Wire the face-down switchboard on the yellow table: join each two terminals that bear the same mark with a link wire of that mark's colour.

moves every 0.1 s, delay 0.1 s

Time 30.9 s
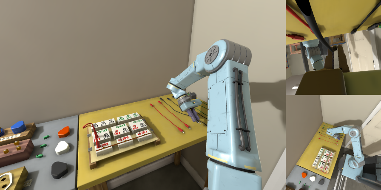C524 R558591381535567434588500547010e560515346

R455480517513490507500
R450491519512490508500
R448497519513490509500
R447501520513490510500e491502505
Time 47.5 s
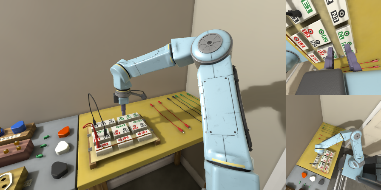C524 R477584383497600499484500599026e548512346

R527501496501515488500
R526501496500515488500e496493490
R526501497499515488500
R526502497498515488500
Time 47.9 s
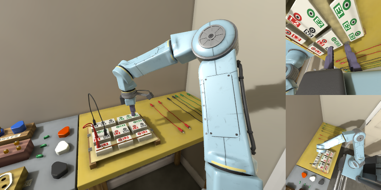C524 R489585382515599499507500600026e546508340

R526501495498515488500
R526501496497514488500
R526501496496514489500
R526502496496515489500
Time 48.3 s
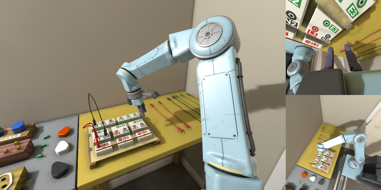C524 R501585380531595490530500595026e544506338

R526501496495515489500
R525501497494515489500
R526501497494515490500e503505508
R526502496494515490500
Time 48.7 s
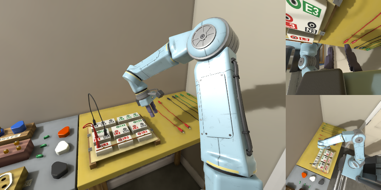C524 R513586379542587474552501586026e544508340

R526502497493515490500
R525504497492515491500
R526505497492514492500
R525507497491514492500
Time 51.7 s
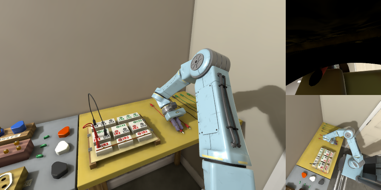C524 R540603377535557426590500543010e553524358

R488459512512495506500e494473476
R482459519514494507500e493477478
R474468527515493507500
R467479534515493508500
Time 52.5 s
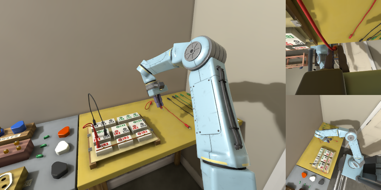C524 R515583401527589463580501561010e544518354

R462502540514493510500e489516516
R461502540514493511500
R459502538514493512500
R456502532513493512500
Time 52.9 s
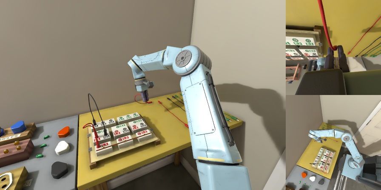C524 R497584417514598484572500569010e537525360

R450502523513493512500
R447502513513493512500e491508506
R446501501512493513500
R445502492512493514500
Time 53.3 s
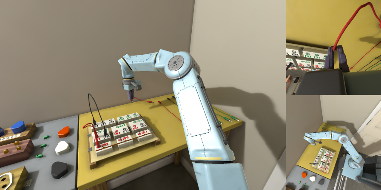C524 R474584423496600503564500577010e532528363

R446501486512493514500
R446501483511493514500e500498499
R448502480510493514500
R453502476510493515500
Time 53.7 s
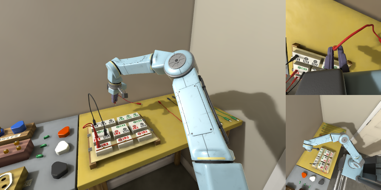C524 R451584415474595517555500583010e532527362

R469501465509493515500
R488501455508493514500e527483484
R508501450506495511500e535478477
R523502453504497507500e535476472
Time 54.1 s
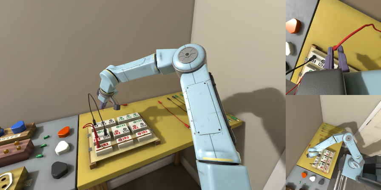C524 R445584397454585525547500588010e541520355

R530501454502498504500
R531501453
R530502455
R530502456
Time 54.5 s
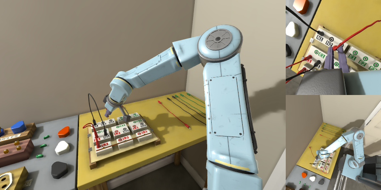C524 R458584378450583526546500589010e553508340

R526502462e519485469
R521502469
R513502483
R505501494
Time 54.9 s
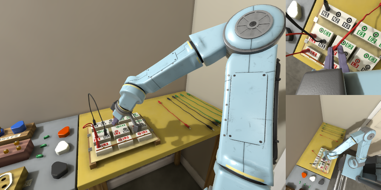C524 R467585365451583526546500589010e560503329

hold
hold
hold
R500506500
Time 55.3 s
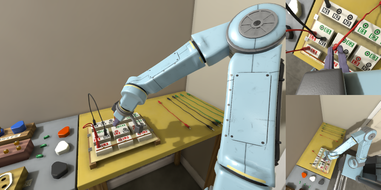C524 R467585365451583525546500589010e560503329

R499511500
R499513500
R500513500
R500512499
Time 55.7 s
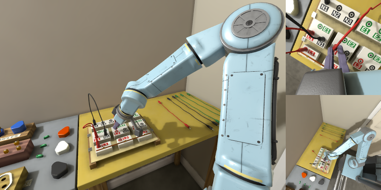C524 R467590365451583525546500589010e556502329

R501511499
R501511500
R500513500
R500511500
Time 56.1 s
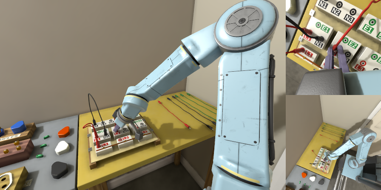C524 R467593365450582526546500589010e553501328

hold
R501504500
R501499500
R500498500
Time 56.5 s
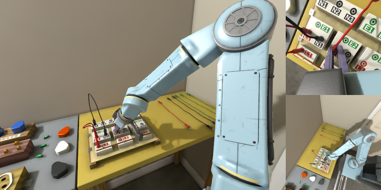C524 R467593365450583526546500589010e554502328

hold
hold
hold
hold
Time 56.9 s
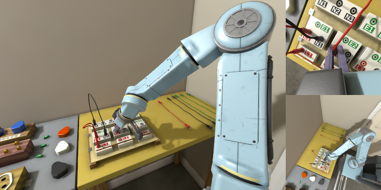C524 R467593365451583525546500589010e554502329

hold
hold
hold
hold
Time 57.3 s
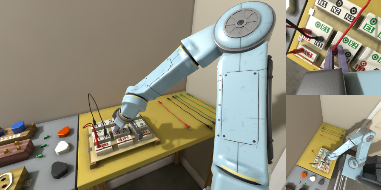C524 R467593365451583525546500589010e554502329

hold
hold
hold
hold
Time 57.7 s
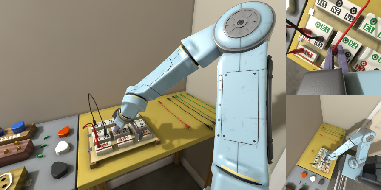C524 R467593365451583525546500589010e554502329

R500500499
R500502499500500500512
hold
R500502499
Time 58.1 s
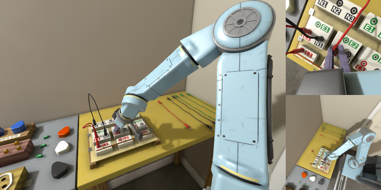C524 R467593365451583525546500589022e553502329

hold
R501500499
R505494496499496498500
R509488492498491495500
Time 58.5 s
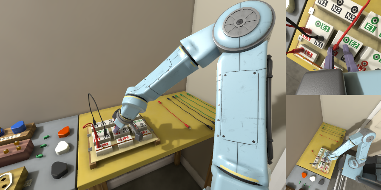C524 R468592364452584524544500590022e556503330

R511486493497487493500
R509488494496485492500
R508490499496484491500
R508490504497484490500
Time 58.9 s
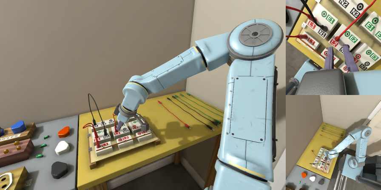C524 R472587362459590510524500597022e567511339

R506492508498484490500
R504495511499484491507
R503497513499484491500
R503497514500483490500
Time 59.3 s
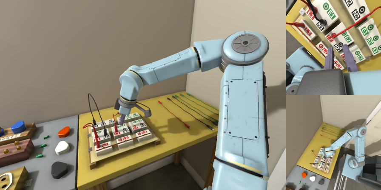C524 R474584366471596500500500600028e565516346

R502498515501483490500
R501499515501484490500e483504512
R501499514502484490500e482503510
R501499514503484490500
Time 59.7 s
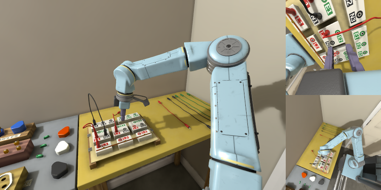C524 R475583373486599496475500597029e558518350

R501499515503484490500
R500500515503484491500
R500500515504484491500
R500500515505484491500
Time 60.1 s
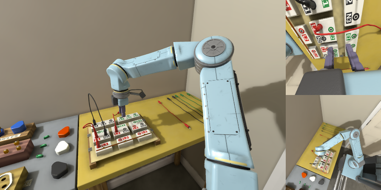C524 R475583379501600500452500588029e549517352

R500500515506484492500
R500500514506484492500
R500500515506484492500
R499500515507484493500e490500501
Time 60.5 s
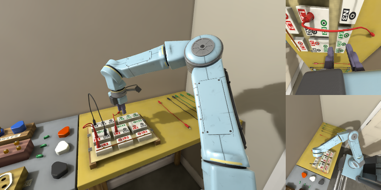C524 R474583386512599511432500574029e543516351

R500501515507484493500e492500501
R500501515508484493500e493499499
R499501515508484494500
R500501514508484495500
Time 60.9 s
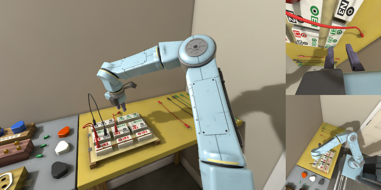C524 R474583393517595526416500555029e539516351

R500501515509484495500
R499501515509484495500
R499502514509485496500
R499503514509484497500
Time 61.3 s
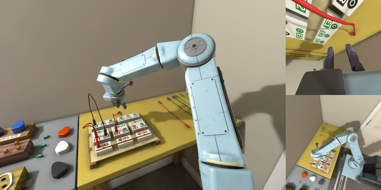C524 R473584399515589543406500533029e539515350

R500503514509484498500e508502502
R499504512509485498500e509502503
R500503508506491499500
hold
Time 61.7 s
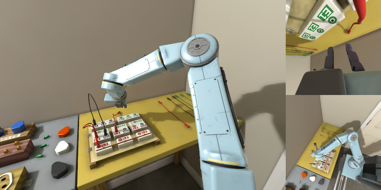C524 R473585404507583555401500513029e542515351

hold
hold
R494508509503501500497
R489517519505501499500
R485524525506501498500
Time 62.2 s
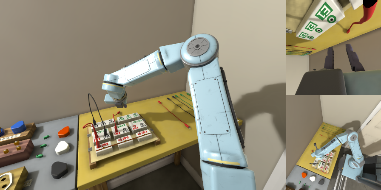C524 R471588407508581558401500513026e538518354

R485524526508502499500e478522520
R485522524507502499500e480522519
R489518520505501499500
R493510511504500499500
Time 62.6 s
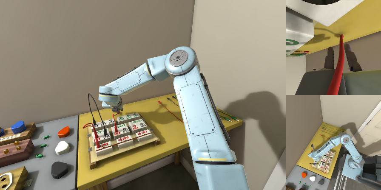C524 R465597417510575565401500516026e529527361

hold
R500500500
hold
R500500500
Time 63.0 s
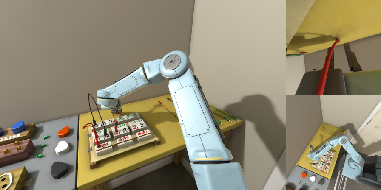C524 R464599419511574567401500516026e528528362

hold
R499504502499499501494
R497512506496498501500
R497515507496498501500
R498513503
